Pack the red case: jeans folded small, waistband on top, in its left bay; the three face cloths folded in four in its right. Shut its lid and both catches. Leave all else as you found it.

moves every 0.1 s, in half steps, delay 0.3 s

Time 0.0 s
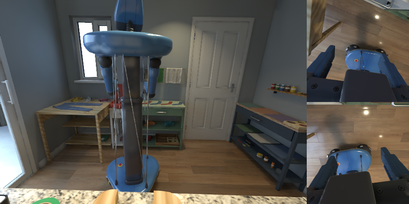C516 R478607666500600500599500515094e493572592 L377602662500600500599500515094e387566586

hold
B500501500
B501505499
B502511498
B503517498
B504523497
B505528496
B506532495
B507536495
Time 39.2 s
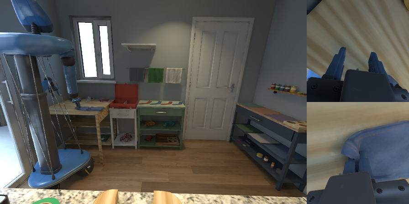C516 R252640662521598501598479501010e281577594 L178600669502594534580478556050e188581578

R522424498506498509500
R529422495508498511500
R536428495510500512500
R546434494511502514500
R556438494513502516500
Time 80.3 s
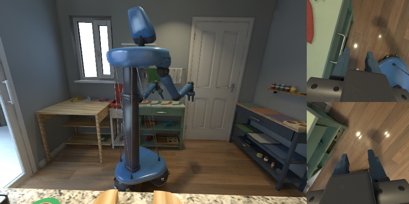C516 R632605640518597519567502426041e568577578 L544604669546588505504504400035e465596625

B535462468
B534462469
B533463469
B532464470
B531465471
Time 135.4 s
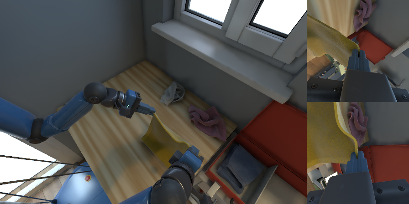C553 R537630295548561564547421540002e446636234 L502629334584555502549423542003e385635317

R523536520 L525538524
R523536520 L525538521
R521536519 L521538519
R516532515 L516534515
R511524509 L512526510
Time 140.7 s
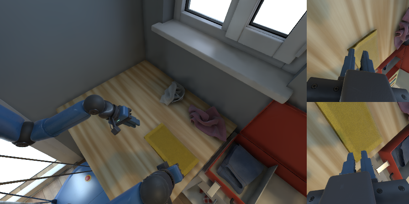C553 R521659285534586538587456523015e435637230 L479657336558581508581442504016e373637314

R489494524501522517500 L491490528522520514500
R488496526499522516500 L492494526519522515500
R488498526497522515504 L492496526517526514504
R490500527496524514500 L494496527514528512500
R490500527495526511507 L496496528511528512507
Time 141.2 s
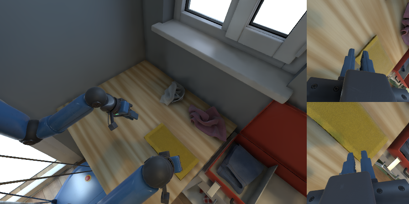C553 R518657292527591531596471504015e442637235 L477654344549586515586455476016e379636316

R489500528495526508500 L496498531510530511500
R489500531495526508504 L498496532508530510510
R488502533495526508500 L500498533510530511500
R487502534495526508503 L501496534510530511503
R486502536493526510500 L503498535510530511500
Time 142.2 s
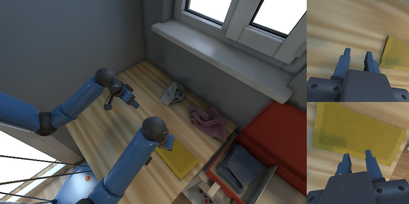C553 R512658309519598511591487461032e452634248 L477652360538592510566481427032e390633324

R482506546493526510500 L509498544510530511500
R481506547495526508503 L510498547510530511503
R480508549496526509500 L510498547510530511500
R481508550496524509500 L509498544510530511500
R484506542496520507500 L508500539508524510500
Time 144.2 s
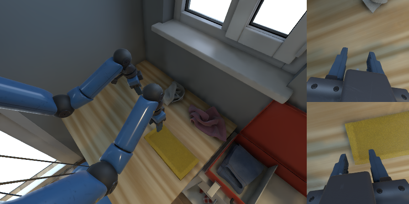C553 R502662334505600494565493424045e460624271 L481652384523597509519504402043e406623338

R501520498500500500497
R501542498
R501550498498500499500
R502548501
R500548500
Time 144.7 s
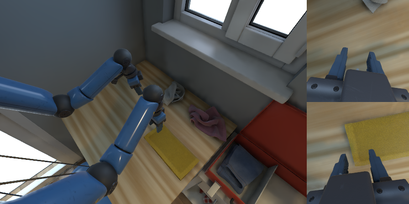C553 R502666333505600494565493424045e460625270 L481652384523597509519504402043e406623338

R498544499
R498526499
R500508500498500499491
R502502497497500498500
R503502495498500496490 L500500500
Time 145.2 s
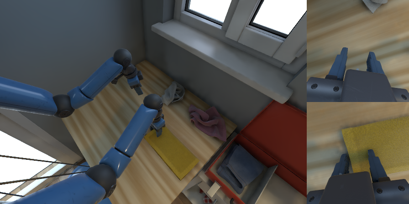C553 R503677333505600494565492424043e459625269 L482652384523597509519504402043e406623338

R506502494496500495490
R505502492493500496490
R505502492493500496490
R505502492495500497492
R505502492495500497493
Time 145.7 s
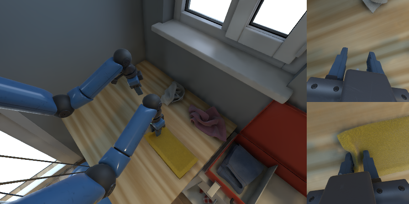C553 R504677332509599489564486425015e459625269 L481652384523597509519504402043e406623338

R505504492495500497495
R504504493497500498495
R501506496498500499495
R499506497
hold
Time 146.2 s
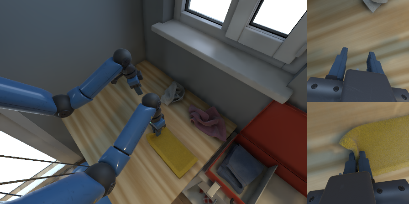C553 R505677331513598486563481425008e458625270 L481652384523597509519504402043e406623338

hold
R501490496503498502500
R502472494505498503500
R505456492509500504500
R512444486513500502500
R515444481517498504500
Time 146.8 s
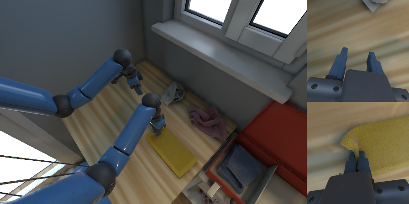C553 R505675330512598488564483425007e458626269 L481652384523597509519504402043e406623338

R518448476521498504500
R524454470524500507500
R532462466524500507500
R535472461523498508500
R535480458524498511500
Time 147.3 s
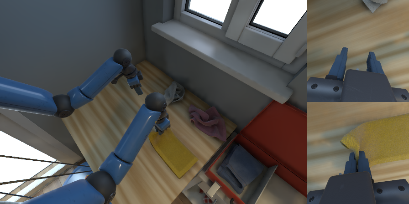C553 R509661326509599503565496424007e459628261 L481652384523597509519504402043e406623338

R536488457523498513500
R539492456522498514500
R539502456521498516500
R537510458518498517500
R536516459517498518500
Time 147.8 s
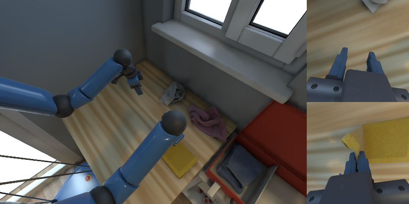C553 R519655314500597525565519427007e463630252 L481652384523597509519504402043e406623338

R535522461516498520500
R531530463513498520500
R529538467510496521500
R525544469507496522500
R523544472505496522500
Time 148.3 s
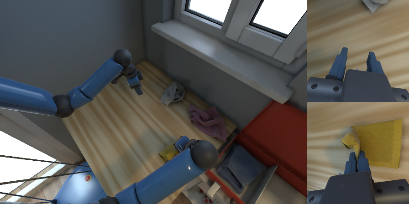C553 R529659303483590541561542433007e470629246 L481652384523597509519504402043e406623338

R518538480503496521500
R512528486502496516500
R504514493501498510500
R501504498
hold
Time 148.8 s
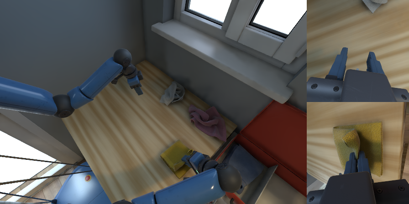C553 R535670296464582545554557438007e481624245 L482652384523597509519504402043e406623338

hold
R500498500499500497513
R500498500496500495500
R500498500489500491500
R500500500483500486500
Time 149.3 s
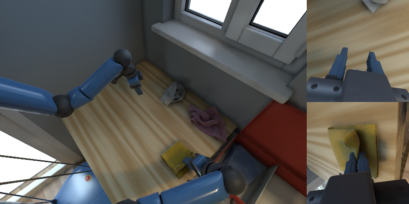C553 R535671295462581544553559438007e481624245 L481652384523597509519504402043e406623338

R503502495480500482500
R507504490480500482500
R512504486480500482500
R517504482479500481500
R520504477479500484500
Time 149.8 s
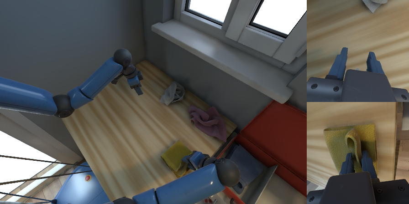C553 R536672294472590533559543432020e478625247 L481652384523597509519504402043e406623338

R520502477483500486500
R521500475488500490500
R522500474491500492500
R521492475
R516482479499500497500
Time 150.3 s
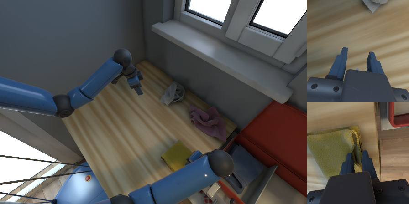C553 R541673289486598516564521426020e476626248 L482652384523597509519504402043e406623338

R502468487501500491500
R484454495504502483508
R466444504505500477500
R451440513503498473525
R437446526502494475500
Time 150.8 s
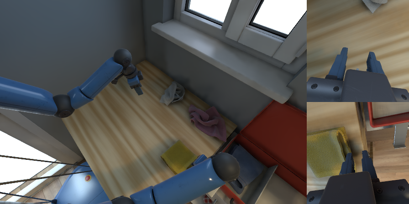C553 R544668284493599514565515425020e474627246 L482652384523597509519504402043e406623338

R431454536500492478514
R437470538498492484500
R449484534498494489500
R472492520499496494500
R490498508
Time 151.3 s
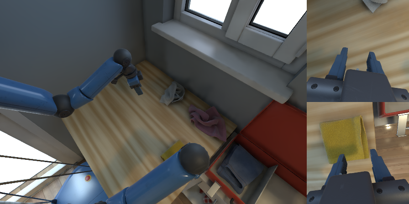C553 R529653290515598516570501428055e458633244 L481652384523597509519504402043e406623338

hold
R500500500
R500500500
R500510500e500512500 L500510500e500512500
R500526500e498528499 L500526500e500528500
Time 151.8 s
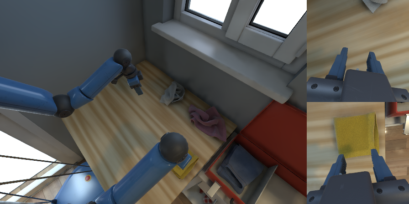C553 R524652294518597516571498430055e456634244 L482652384523597509519504402043e406623338

R500540500e498540499 L500540500e500540500
R500544500e497542498 L500546500e498542499
R500542500e498542499 L500544500e498542499
R500532500e502540501 L498532499e502538501
R500516500e502524501 L498514499e502524501
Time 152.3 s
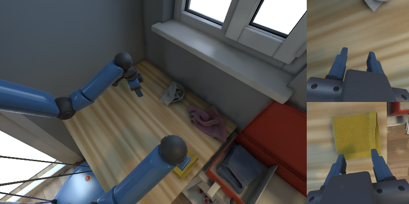C553 R524659294518597516571498430055e456641244 L482659384523597509519504402043e405631338

hold
hold
hold
hold
R494494501506494499500 L507500500502506501500
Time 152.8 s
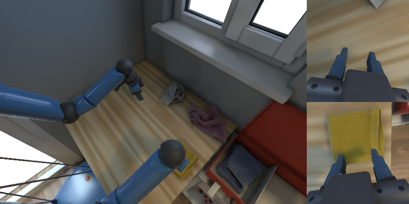C553 R524664294518597516571498430055e456646245 L481664384523597509519504402043e406636338

R489488502512488496500 L516500501503512502497
R483482503518482495500 L524500499505518503500
R478478507520478494500 L529500500507522504500
R477476509522476495500 L532500499507524504500
R476476511522476495500 L531498501507524504500
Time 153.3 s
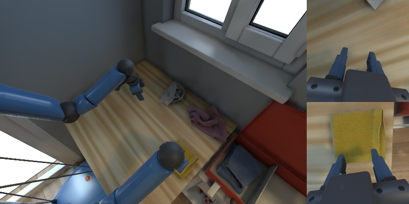C553 R522663294519596523576501434055e453647242 L484665384522597509513506401041e408634339

R475478510522476495500 L529500500506524506500
R475478510525474495503 L529500500506524506500
R473480511525474495500 L528500501507524504500
R475480512522476495500 L526500500507522504497
R472480513522476495500 L526500500507522504500
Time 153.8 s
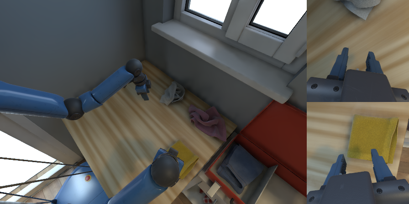C553 R516656297515587546589509454055e447649237 L492665384519598510490512401040e415629340

R472482513522476495500 L525500502507524504500
R472484513524476497500 L525500502507524504500
R471482515527478496500 L525500502507524504500
R471484515527478496500 L525500502507524504500
R471484515525478495500 L523502501506524506500
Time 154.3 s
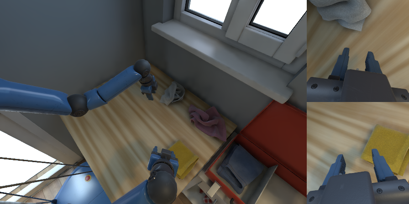C553 R509651300506575566597511479058e442649233 L499665384517598512467517407037e421625341

R470484516527478496500 L523504501504524505500
R467486517527478496500 L521506502502524504500
R467484517527478496500 L521508502501524506500
R467484517525478495500 L521510502501524506500
R467488517525478495500 L519514500501524506500
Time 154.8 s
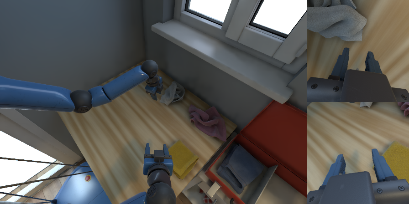C553 R500647305493556583600509502058e437650231 L506666384515598513446519418037e427619342

R467488517526478498500 L519516500501522506500
R473490516521482497500 L516512501501518503500
R481492511516488498500 L509508501501514503500
R489496505508494498500 L504504501501508503500
R494498501503498499500
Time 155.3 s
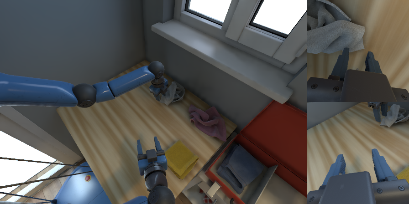C553 R492643309478537590597503522058e435650230 L511669385512599511430517431037e432612344

hold
R500500500
hold
hold
L499514494498510499495
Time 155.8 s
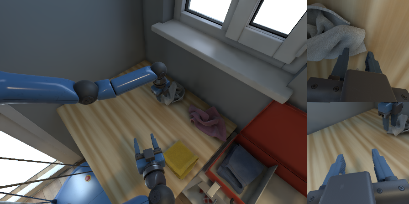C553 R490642311474531591596499528058e434650230 L513670385512599510425516436037e434609345

L499530490497518501494
L498536492498514503500
L501530498499508502500
L500520500500504500500
hold
L497508498
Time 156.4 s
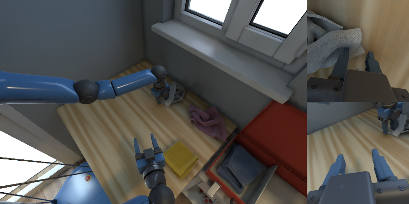C553 R490642311474531591596499528058e434650230 L513676384511599508419514443032e434609345

hold
L497508498
hold
hold
L494500498499492502500
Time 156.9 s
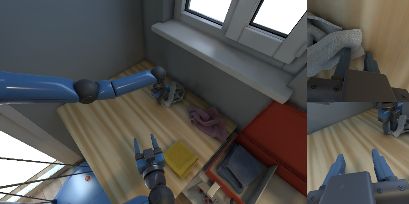C553 R490642311474531591596499528058e434650230 L513677384513599508418515444031e434609345

L493490500499484502497
L492484502500476500496
L493480503501470498508
L496486502501468498500
L498496503500466500500
L499500502500466500503
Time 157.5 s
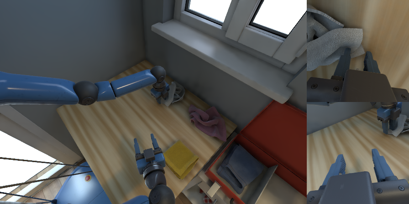C553 R490643311474531591596500528058e434650230 L512675384512599510427515433031e433611344

L500500500500470500500
L500506500499478502500
L500512500499484502500
L500518500499492502500
L500522500
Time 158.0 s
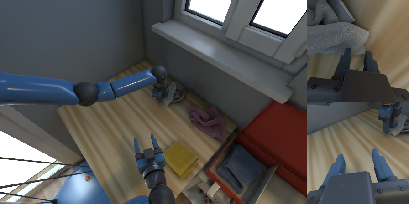C553 R490642311474531591596499528058e434650230 L511674384508599513450516415030e434609344

L500514500
hold
L498508499497500501500
hold
hold
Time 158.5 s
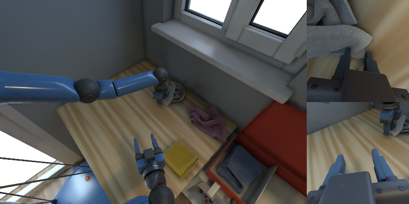C553 R490642311474531591596499528058e434650230 L512677384507599513454515412030e436607344

L496498499499492502500
L494492501499484502500
L493492503499476502500
L493490503500470500500
L494492501500466500500
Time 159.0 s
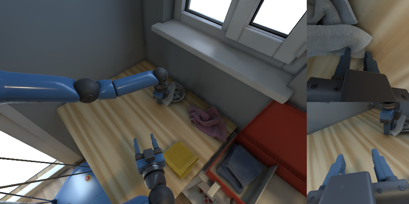C553 R490642311474531591596499528058e434650230 L511677384506599513458514410030e436607344

L496498499500466500500
L496502499500470500500
L497506501499476502500
L499512502497488501500
L500516500497496501500
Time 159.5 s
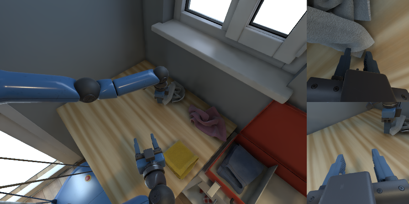C553 R490642311474531591596499528058e434650230 L510675385502599514486514402030e437605344

hold
L498504499
hold
hold
L490506493
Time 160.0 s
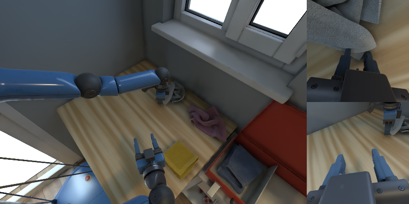C553 R490642311474531591596499528058e434650230 L510678385501599513494513401030e439601345

L478504486
L467504478
L458504473
L453504469
L452504471
